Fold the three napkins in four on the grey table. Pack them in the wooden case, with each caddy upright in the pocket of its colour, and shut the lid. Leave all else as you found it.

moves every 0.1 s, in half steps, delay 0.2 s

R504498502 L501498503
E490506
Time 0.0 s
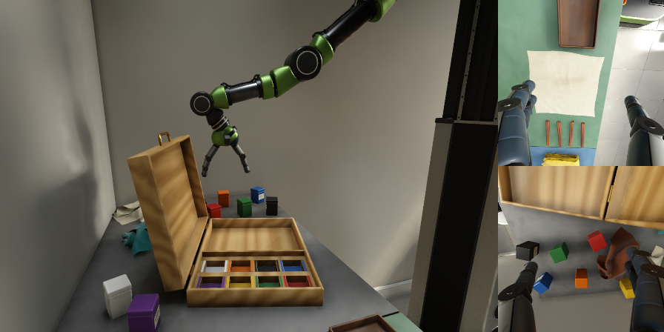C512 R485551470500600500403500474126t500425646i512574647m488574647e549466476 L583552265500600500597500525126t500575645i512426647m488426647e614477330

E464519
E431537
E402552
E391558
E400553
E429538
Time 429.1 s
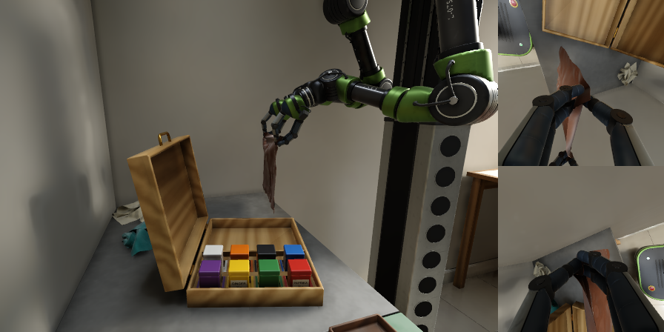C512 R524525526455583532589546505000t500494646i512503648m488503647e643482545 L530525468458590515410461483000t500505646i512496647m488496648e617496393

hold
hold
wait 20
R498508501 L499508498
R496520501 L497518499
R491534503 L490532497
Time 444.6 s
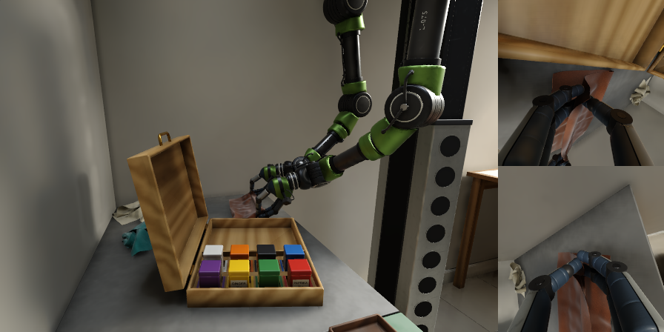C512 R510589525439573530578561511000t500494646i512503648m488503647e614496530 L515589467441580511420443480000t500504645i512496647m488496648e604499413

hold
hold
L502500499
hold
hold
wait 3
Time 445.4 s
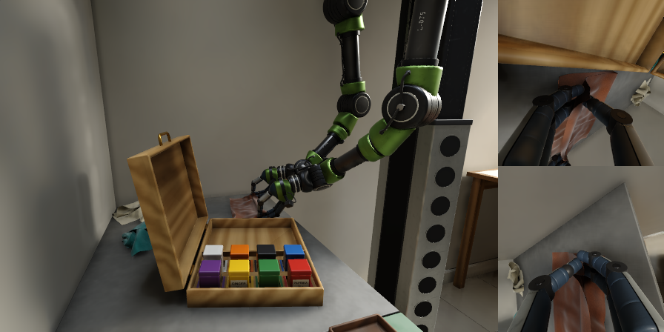C512 R511591525438572530578562512000t500494646i512503648m488503647e613497529 L516591467440579511421443480000t500504645i512496647m488496648e603499414

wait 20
Rt500517491i500485492m500486493 L502498499t500484491i500514493
R501498502t500512494i500491495m500491495 L502496499t500489495i500509496m500510495
R503494501t500497498i500505498m500505498 L502494499t500504499i500495499m500495498
R504492501t500498500i500504499m500503499 L504492501t500503500i500497499m500497499
R511490500t500488500i500512499m500512500 L511490500t500513500i500488499m500488499
R517488500t500492501i500508500m500507501 L517490500t500507501i500494500m500494500
R526488501t500488500i500513500m500512500 L528490501t500512500i500489500m500489500
R535488502t500497500i500504500m500504500 L535488502t500504500i500496500m500496500
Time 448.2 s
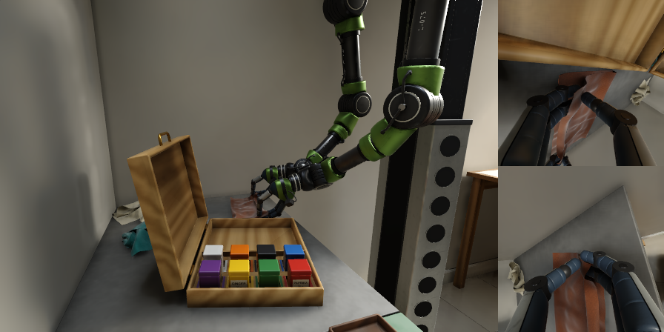C512 R512590525438572530578562512005t500488645i512510646m488510646e614496530 L517590467440579511421443480005t500511645i512490646m488490647e603499413

R541488502t500491500i500510500m500510500 L542486504t500510500i500489500m500489500
R544484504t500496500i500504500m500504500 L544484504t500504500i500496500m500496500
R544480504t500492500i500508500m500508500 L544482504t500508500i500492500m500492500
R539476503t500497500i500503500m500504500 L539476503t500503500i500496500m500496500
R535472502t500495500i500506500m500506500 L537472502t500506500i500494500m500494500
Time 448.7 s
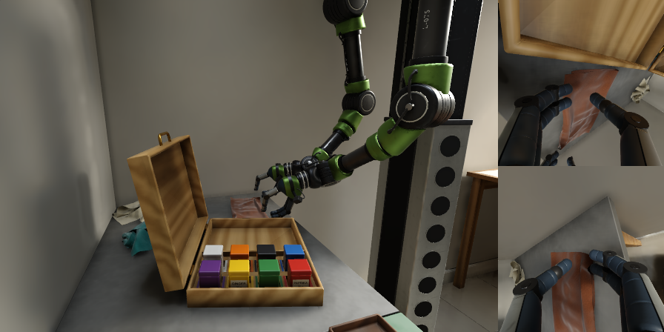C512 R519587526438572530578562512026t500478645i512521646m488521647e620495533 L524587467440579511421442480026t500522645i512479646m488479647e606499409

R530466502t500496500 L530466502
R529462503t500496500i500504500m500504500 L526464501t500504500i500496500m500496500
R524460502t500496500i500504500m500504500 L522460501t500504500i500496500m500496500
R520458501 L520458501
R515458501t500498500 L515456501
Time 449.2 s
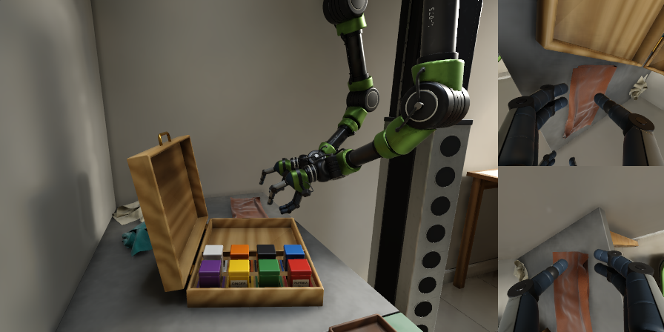C512 R525581526438572530578562512039t500471645i512528647m488527647e627492540 L530581468440579511421442480039t500529646i512473646m488473647e609498403

R511462500 L511462500
R506468500t500499500i500501500m500501500 L506470500i500499500m500499500
R502480499 L503480501
hold
hold
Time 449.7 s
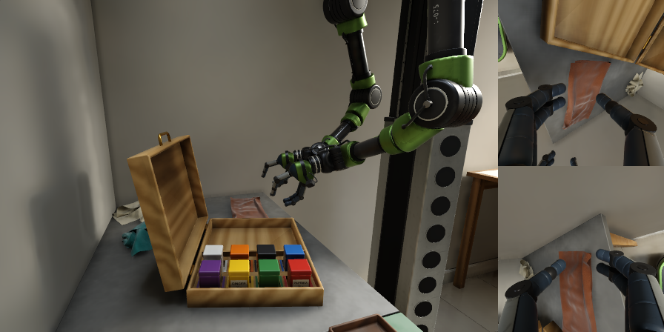C512 R528574526438572530578562512044t500469645i512530647m488530647e631488545 L532574468440579511421442480044t500531646i512470646m488470647e610497398

R500498500
hold
hold
hold
hold
L499500498
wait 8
R499496498496504499500 L497496499500506500500
R499494496491510499500t500499500i500501500m500501500 L491494499500512500500t500501500i500499500m500499500
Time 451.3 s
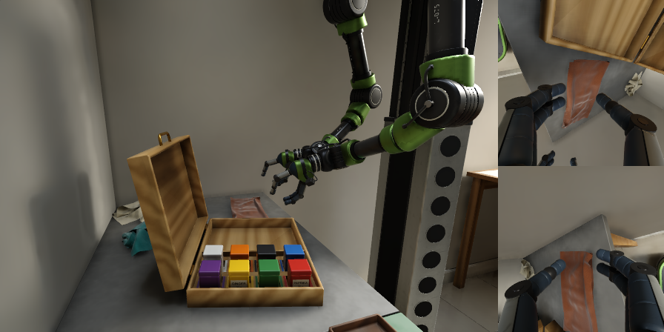C512 R528573526438572530578562512045t500468645i512530647m488530647e632488545 L532573468440579511421442480045t500531646i512470646m488470647e611497397

R498490494485518499500 L485488499501520502500
R497486491480524497500t500498500i500502500m500502500 L477486500501526502500t500502500i500498500m500498500
R496486489476530498500t500499500i500501500 L473486501499530503500
R495486487475532496500t500498500i500502500 L472486504499532503500t500502500
R495488485473532497500t500499500i500501500m500501500 L470488506496532501500m500499500
